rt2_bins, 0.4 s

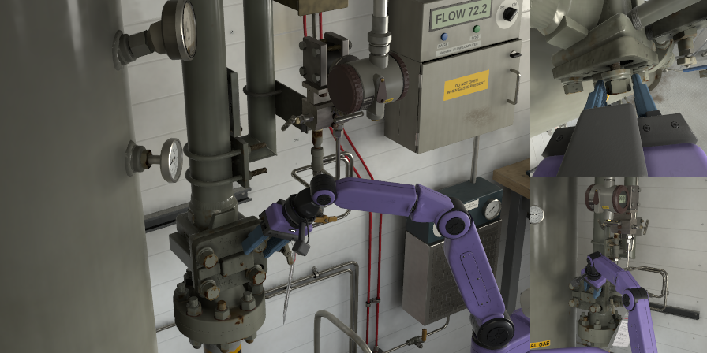R 581 194 1311, 66 -8 -75, -62 -62 -48, 43. Camera 150 1709 2285, 23 -86 -46, -97 -25 -3

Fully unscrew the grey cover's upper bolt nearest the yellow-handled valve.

0 128 129 129 184 74 121 138
